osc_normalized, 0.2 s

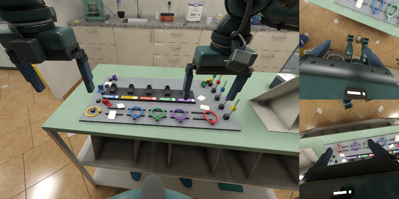R 388 -150 244, 0 0 -100, 0 100 0, 110. L 362 205 285, 0 0 -100, 0 -100 0, 110. Base. Head 1 41. Camera 113 1 462, 76 2 -65, 2 -100 0

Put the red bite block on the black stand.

[0.000, 0.000, 0.000, 0.000, 0.000, 0.000, -1.00, 0.000, 0.000, 0.000, 0.000, 0.000, 0.000, -1.00, 0.109, 0.035, 0.125, 0.000, 0.000]
